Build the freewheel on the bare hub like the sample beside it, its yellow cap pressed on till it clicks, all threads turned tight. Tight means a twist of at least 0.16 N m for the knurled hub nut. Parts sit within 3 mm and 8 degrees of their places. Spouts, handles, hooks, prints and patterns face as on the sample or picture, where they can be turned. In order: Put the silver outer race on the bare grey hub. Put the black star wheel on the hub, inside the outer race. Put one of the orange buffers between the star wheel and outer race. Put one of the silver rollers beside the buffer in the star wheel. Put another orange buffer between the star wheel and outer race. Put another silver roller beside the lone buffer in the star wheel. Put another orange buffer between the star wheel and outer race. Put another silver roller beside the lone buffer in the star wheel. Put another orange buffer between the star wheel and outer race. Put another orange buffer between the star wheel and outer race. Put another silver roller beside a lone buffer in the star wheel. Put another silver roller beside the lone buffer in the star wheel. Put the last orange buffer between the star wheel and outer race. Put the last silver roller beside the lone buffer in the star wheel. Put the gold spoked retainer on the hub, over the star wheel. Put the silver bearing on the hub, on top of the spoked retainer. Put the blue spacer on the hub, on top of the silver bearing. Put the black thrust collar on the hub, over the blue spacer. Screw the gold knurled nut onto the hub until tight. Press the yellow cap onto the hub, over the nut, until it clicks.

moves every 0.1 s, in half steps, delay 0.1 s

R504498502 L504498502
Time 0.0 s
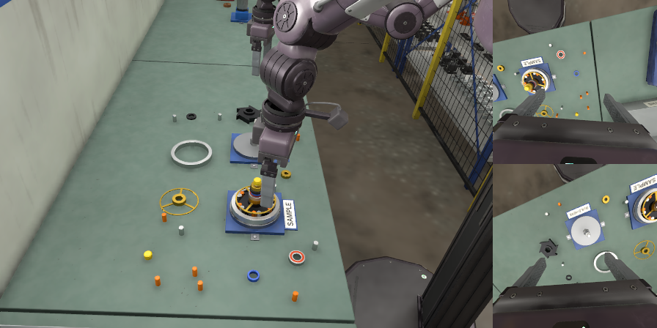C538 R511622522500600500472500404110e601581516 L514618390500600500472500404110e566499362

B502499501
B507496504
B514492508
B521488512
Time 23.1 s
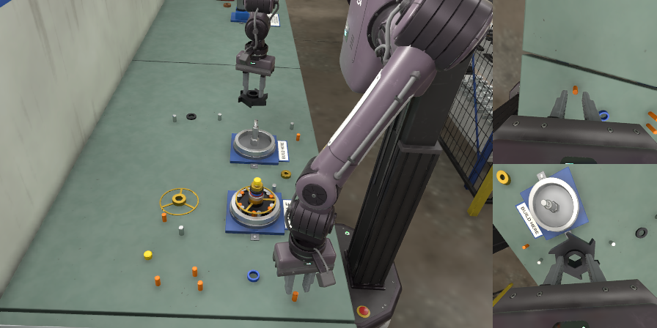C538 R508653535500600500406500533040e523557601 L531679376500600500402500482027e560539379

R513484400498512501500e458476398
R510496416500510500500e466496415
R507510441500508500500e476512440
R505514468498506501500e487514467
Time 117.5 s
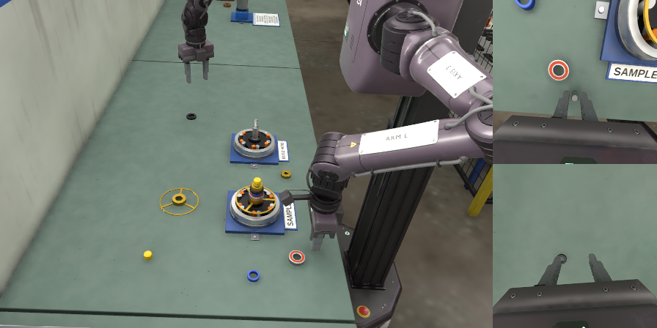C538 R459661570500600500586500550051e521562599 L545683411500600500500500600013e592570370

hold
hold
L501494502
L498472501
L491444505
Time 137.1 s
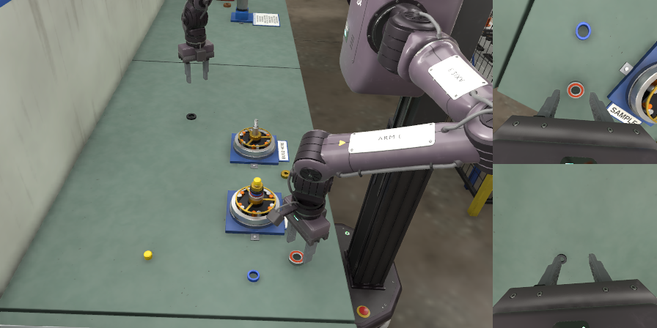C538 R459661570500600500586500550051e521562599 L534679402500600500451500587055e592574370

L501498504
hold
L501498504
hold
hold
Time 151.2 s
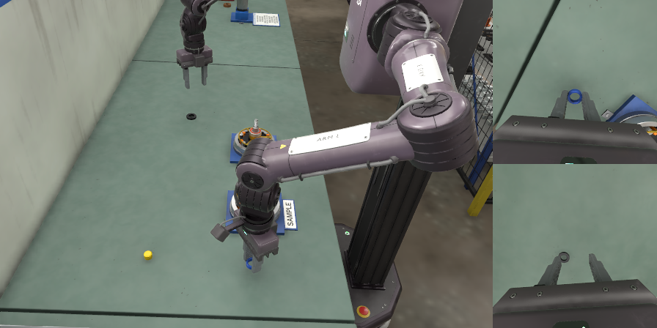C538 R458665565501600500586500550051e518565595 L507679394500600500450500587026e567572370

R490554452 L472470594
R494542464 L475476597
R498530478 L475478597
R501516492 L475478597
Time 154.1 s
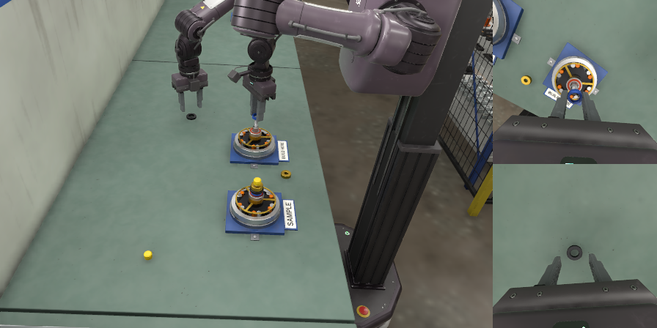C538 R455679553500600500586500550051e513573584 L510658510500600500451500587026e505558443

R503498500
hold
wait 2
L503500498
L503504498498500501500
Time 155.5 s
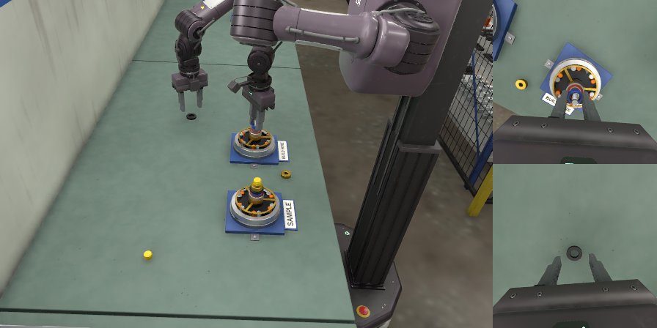C538 R455679553500600500586500550051e513573585 L510666509500600499451501587026e505563445

L502512499
hold
hold
R502516499
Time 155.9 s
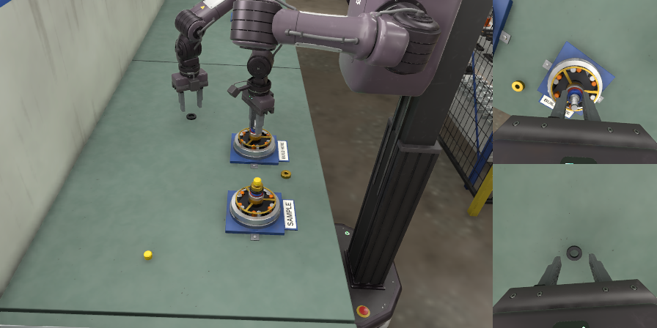C538 R455679553500600500586500550051e513573585 L510669509500600499451501587026e505565445

R502532499
R503536498501500502500
R503532498
R502518499
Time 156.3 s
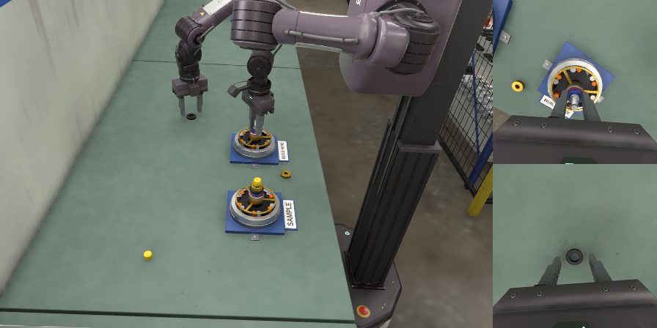C538 R455685553500600500586500550051e513577583 L510669509500600499451501587026e505565445

hold
hold
R502498499500500500460 L503502498500500500514
R502498499500500500460
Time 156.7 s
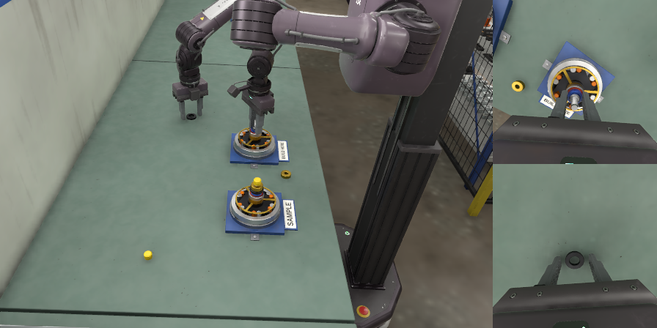C538 R455687553500600500586500550051e512578582 L510669509500600499451501587026e505565445

R504498499500500500460
hold
hold
R502498499500500500463 L502498499
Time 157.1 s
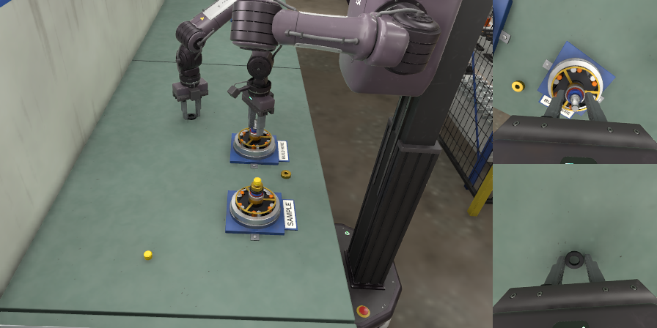C538 R455687553500600500586500550033e512578582 L510669509500600499451501587040e505565445

hold
hold
R505494496 L503494498
R513474490 L502474499
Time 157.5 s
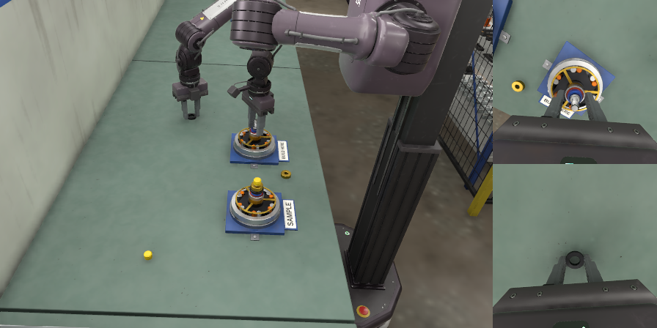C538 R455687553500600500586500550033e512578582 L510669509500600499451501587040e505565445

R525454483 L502450496501498502506
R547446466 L504436479501492502500e506460469
R566446448 L506436457500482500500e510460454
R575450440 L508456430500476500500
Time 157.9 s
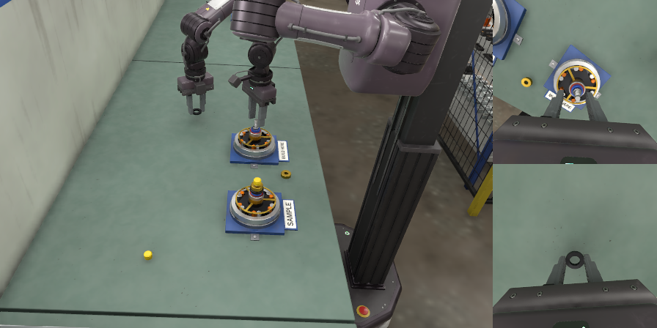C538 R464677546500600500586500550033e514572588 L510657505499600499445500583046e506557438

R577456439 L509480409500476500500
R577460436 L509492401500476500500
R578460438 L509492401500476500500
R578460441e496484488 L510492403500476500500
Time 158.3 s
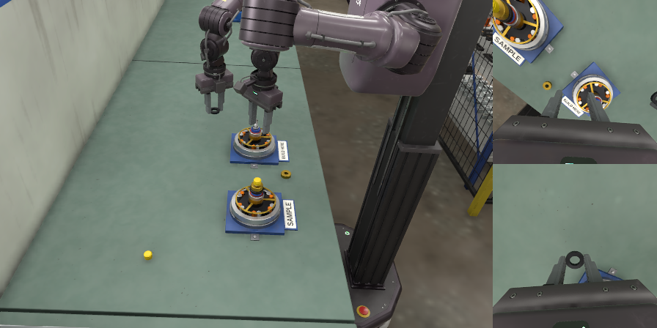C538 R481668532500600500586500550033e516568590 L511653484499600500430500572046e511556417

R577460439e491478479 L510492403500476500500e551494406
R578460438e488466466 L509490401499474498500
R577460439e488462459 L510490403499474498500
R576466442e488460453 L511494402500476500500
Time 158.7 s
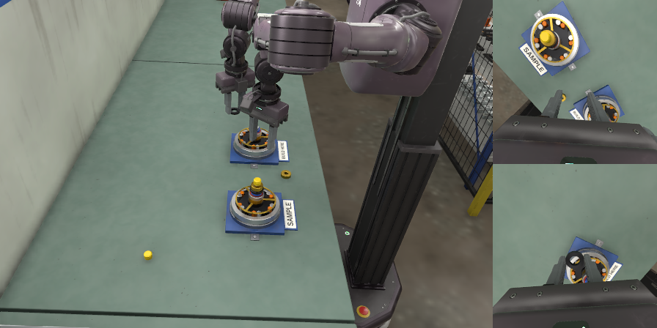C538 R495660521500600500586500550033e514563587 L513652465500600500419500559046e520555401

R573472444e489470450 L508492404500476500500
R558492457e489492460 L508492407500476500500
R539508475 L508494414500476500500
R520508489 L506498434497480500500
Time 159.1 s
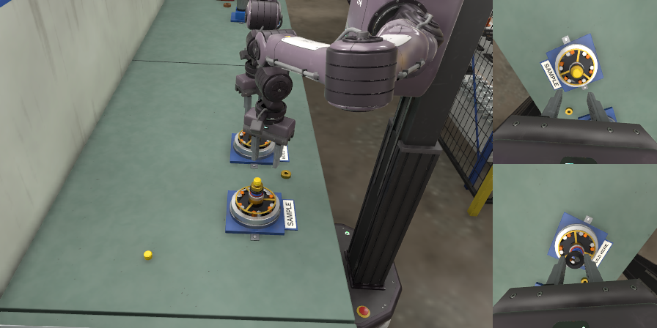C538 R509656509500600500586500550033e512557577 L514650444500600501410499543046e539558382

L505500455497486500500
L501500479
R501500502 L502500496
hold
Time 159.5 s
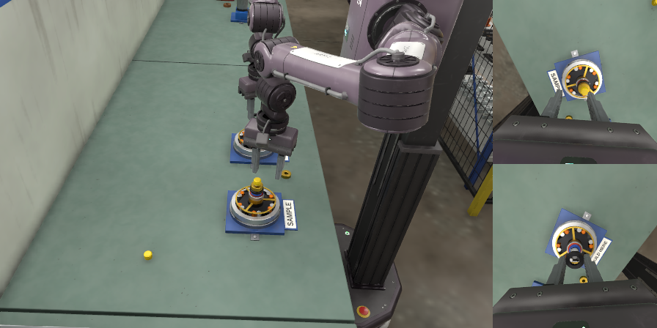C538 R510657509500600500586500550033e511558576 L515651436500600500406500535046e551562376

hold
L503498500
hold
R501498504
hold
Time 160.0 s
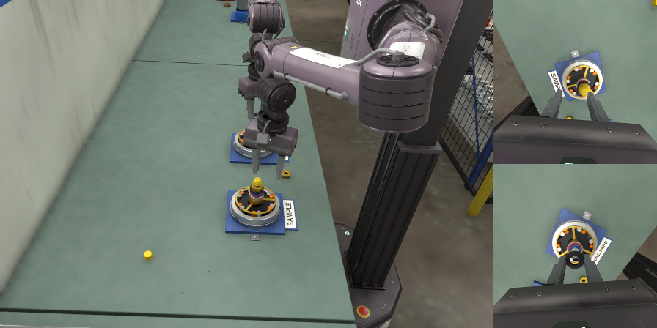C538 R510657508500600500586500550033e511558576 L515651435500600500406500535046e551562376

hold
R502500503
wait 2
R502500503
R502504503
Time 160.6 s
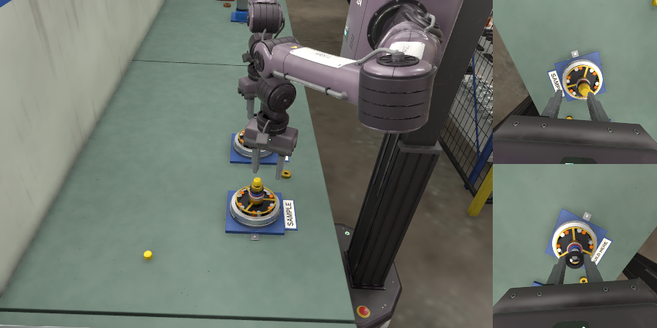C538 R510657509500600500586500550033e511558576 L515651435500600500406500535046e551562376

R502514503
R501522502
R501526502500502503500
R501526502
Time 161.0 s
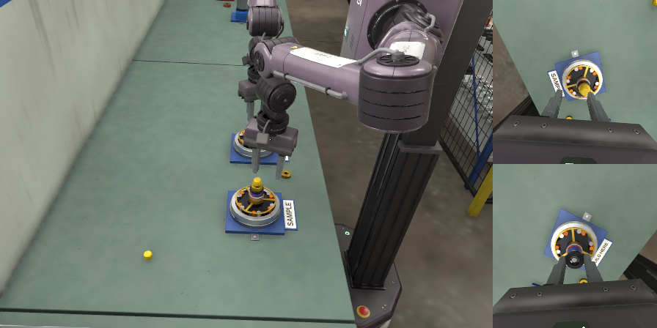C538 R510661509500600500586500550033e511561576 L515651435500600500406500535046e551562376

R501526502
R502522503
R504514502
hold
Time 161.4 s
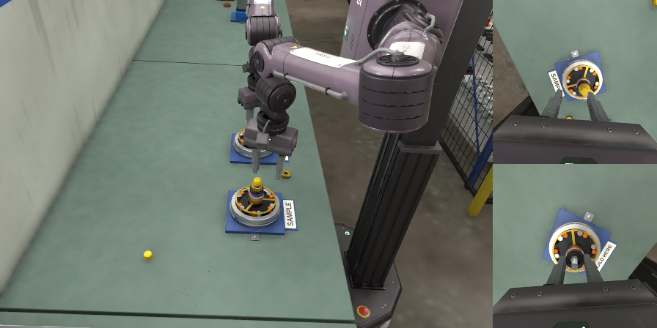C538 R510666509499600500587501550033e510564575 L515651435500600500406500535046e551562376

hold
R501498502
hold
hold
hold
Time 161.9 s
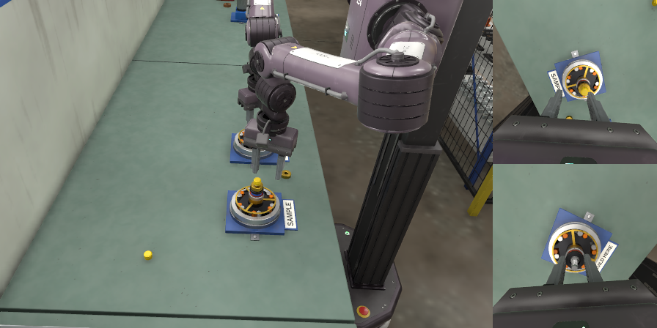C538 R510666509499600500587501550033e510564575 L515651435500600500406500535046e551562376

R502500503500500500514
hold
hold
hold
hold
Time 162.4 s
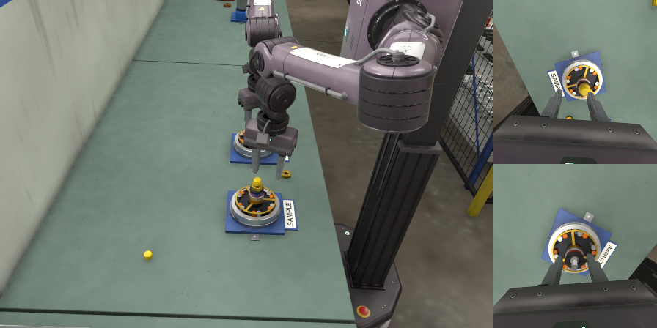C538 R510667509499600500587500550047e510564575 L515651435500600500406500535046e551562376

R503498500
R501488504 L505502509500498500500
R502468516 L513510526500492500500
R503456539500496500500 L522520547500488500500
R503460574500490500500 L528534567500484500500
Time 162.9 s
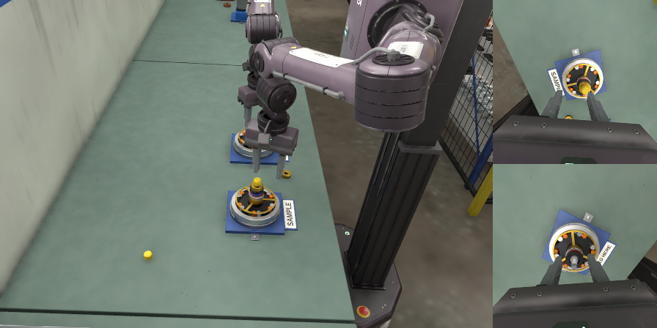C538 R510662511499600500587501550047e512561580 L516653439500600500405500531046e546561378

R501474598500486500500 L532546579500482500500
R500488610500484500500e551484593 L536550584500484500500
R501498611500484500500e559488591 L536550581501484502500
R502502608500484500500e567496587 L537552578501482502500
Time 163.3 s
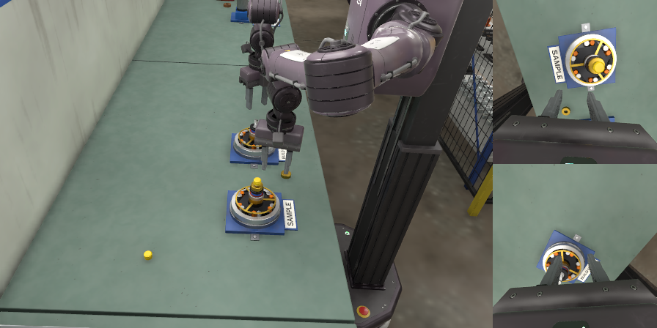C538 R510658530499600500582501558047e520557596 L522661453500600499402500521046e531563387

R502502608502482499500e572502581 L537552578500482500500e421536591
R502502608502482499500e578504576 L534550578500482500500
R502504608500484500500e584512571 L531544568500484500500
R500504610500484500500e588516563 L525536551501488502500
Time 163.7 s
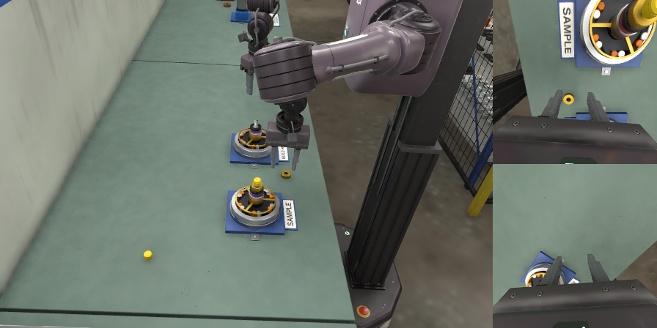C538 R510658556500600500572500569047e541558618 L531674473500600499400500506046e512574412

R500502610500484500500e585518550 L516526533501492502500
R502502603502484499500e583530544 L507512512
R502502593503484500500e570530531 L503502500
R500506571503486500500
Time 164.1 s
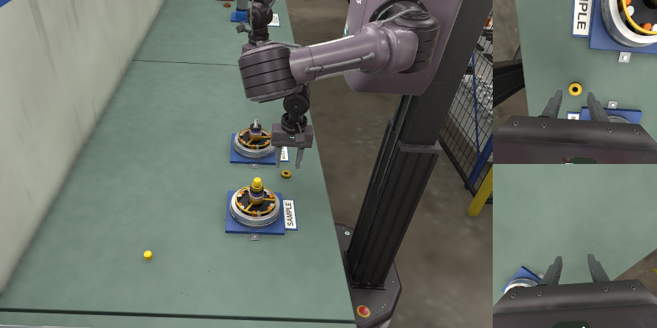C538 R510659578500600499565501576047e557562627 L533679479500600500400500501046e510577417

R500506546501490502500
R502502522
hold
hold
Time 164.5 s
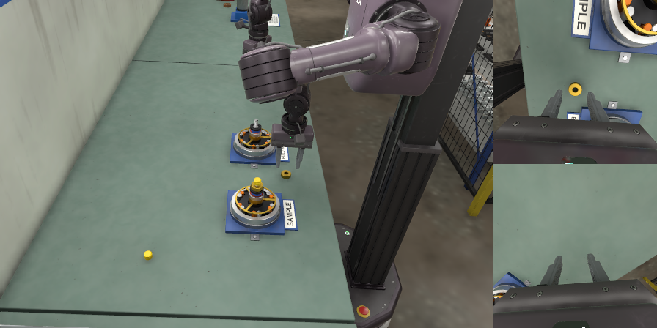C538 R510661589500600500559501581047e566566630 L533679479500600500400500501046e510577417

hold
hold
hold
R501498494
hold
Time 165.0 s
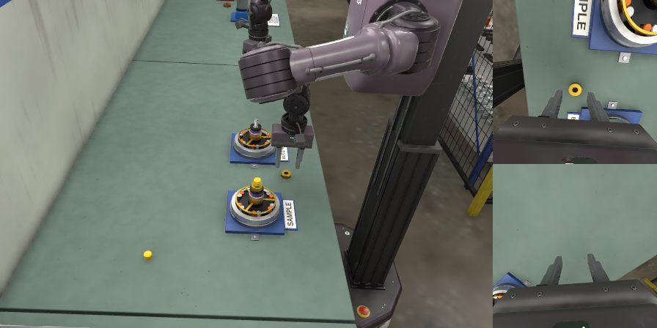C538 R510660589500600500559500581047e565565630 L533679479500600500400500501046e510577417

hold
hold
L500518497
L500536497
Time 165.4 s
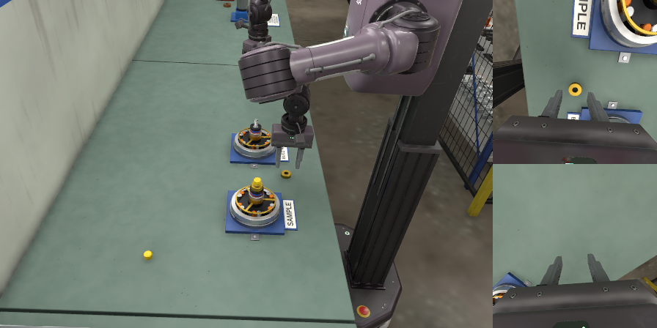C538 R510660588500600500559500581047e565565630 L533679479500600500400500501046e510577417

L500538497
L500532497
L500520497
L502506499
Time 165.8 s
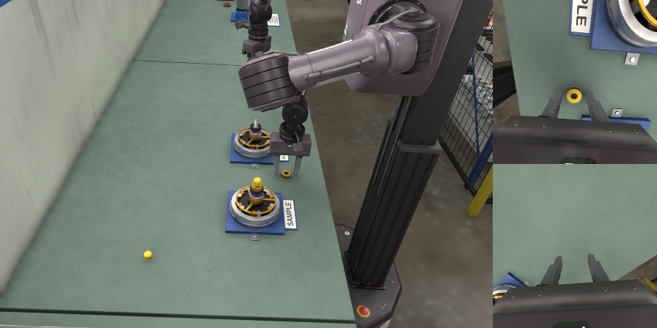C538 R510660588500600500559500581047e565565630 L533687478500600500400500501046e510582417

hold
L503498498500500500460
L502498499500498500460
L502498499500498500460
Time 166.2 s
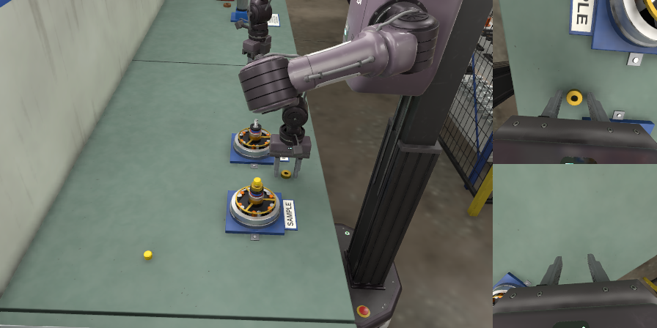C538 R510660588500600500559500581047e565565630 L533688478500600500400500501046e510583417

L502500499
hold
L502500499500500500467
hold
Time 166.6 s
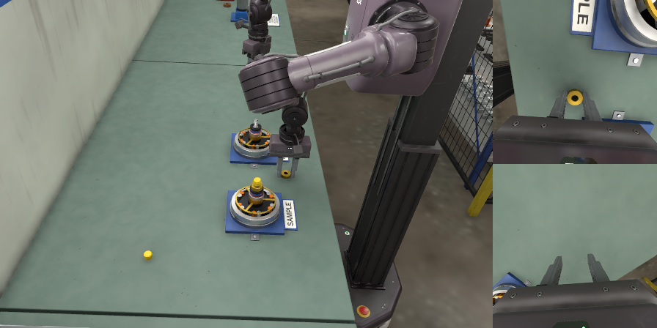C538 R510660588500600500559500581047e565565630 L533688478500600499400500500028e510583418

hold
L502496499
L500476500
L497452505
L488438514500488500500e492462506
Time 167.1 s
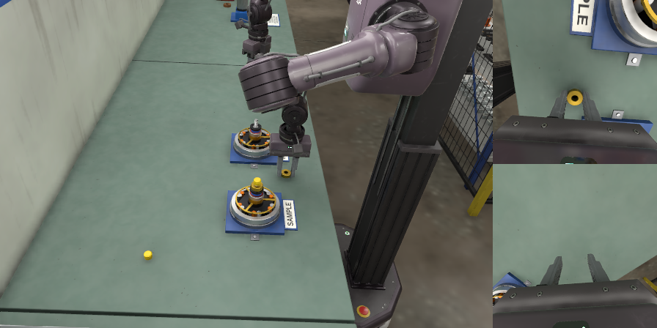C538 R510660588500600500559500581047e565565630 L533686479500600499400500500028e510582417

L481434525500476500500e490460513
L475436536500470500500e489468519
L468442543500466500500e486458534
Re497500500 L465450549500464500500e486450544
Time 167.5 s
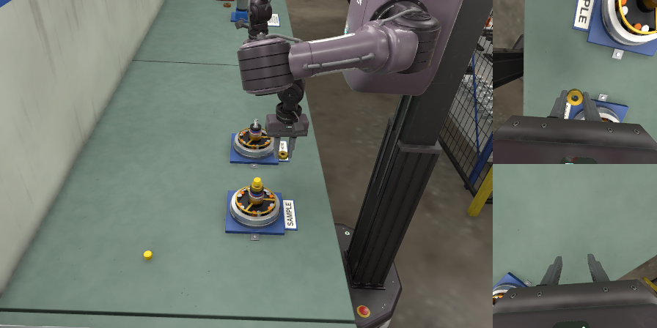C538 R510660588500600500559500581047e565565630 L528670485500600500402500482028e508571422

L461456551500466500500e489458547
L460460552500466500500e492456547
L458460554501466502500e495460548
L457464555501466502500e496470547
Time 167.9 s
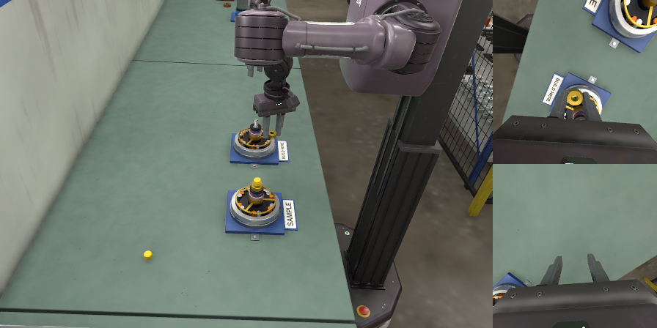C538 R509660588500600500559500581047e565565630 L519661497500600499410500457028e506562433

L460472552503468500500e499468544
L468488540503474500500e501478543
L481504528500482500500
L492508512500492500500
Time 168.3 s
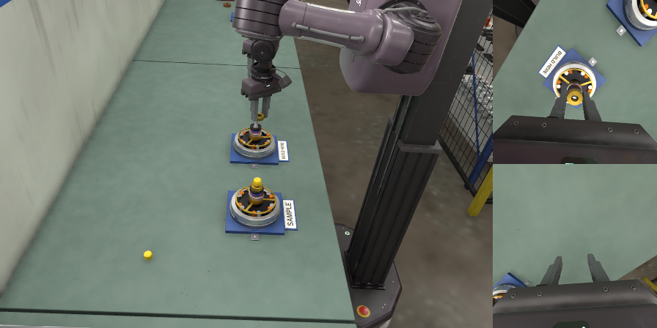C538 R510660588500600500559500581047e565565630 L511656507500600500420500439028e506557440

hold
L500498497501500502500
L503498498
hold
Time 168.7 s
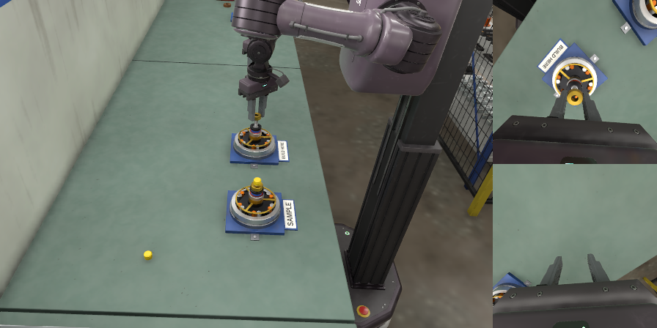C538 R510660588500600500559500581047e565565630 L510658509500600500423500436028e505558442

hold
L502502499499500498500
L504504499
L503508498500500497500
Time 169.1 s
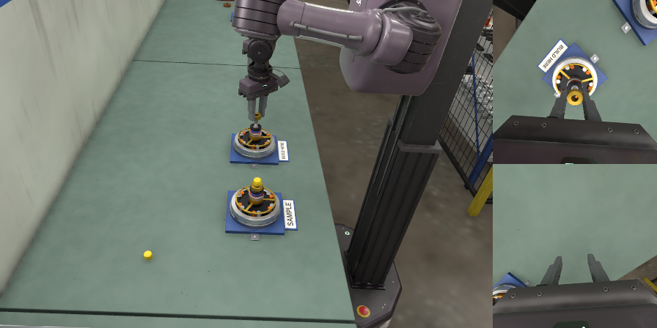C538 R510660588500600500559500581047e565565630 L510658509500600500423500436028e505558442

L503514498
L502518499
L502518499
L502516499
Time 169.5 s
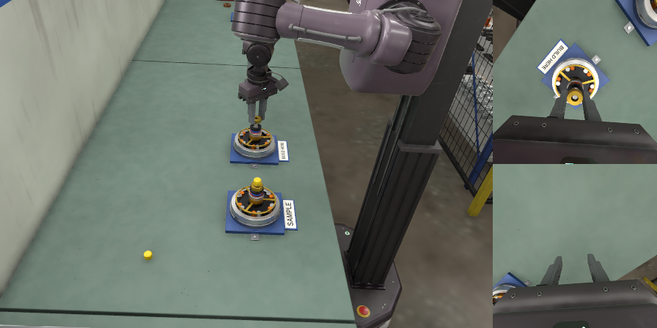C538 R510660588500600500559500581047e565565630 L510661509502600500423501436028e505561443

L503512498
L502506499
hold
hold
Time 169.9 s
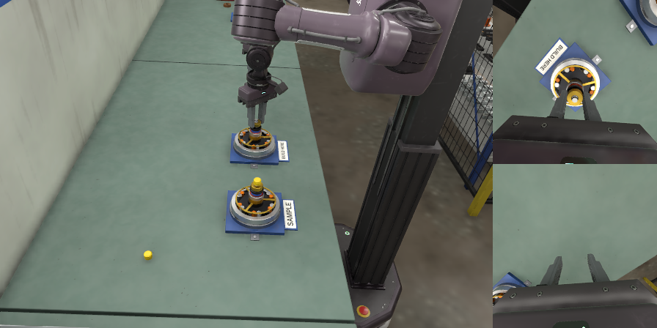C538 R510660588500600500559500581047e565565630 L510663509501600500423501436028e505562443

L502504499500544500500
L502504499500590500500e502476516
L502504499500606500500
L502504499500606500500e505472519
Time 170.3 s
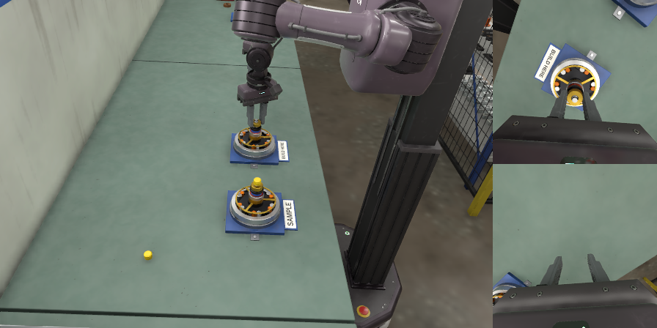C538 R510660588500600500559500581047e565565630 L510663509501600499407501464028e505559444

L502504499500606500500
L502504499500608500500e507468522
L502504499500608500500
L502504499500608500500e510468523
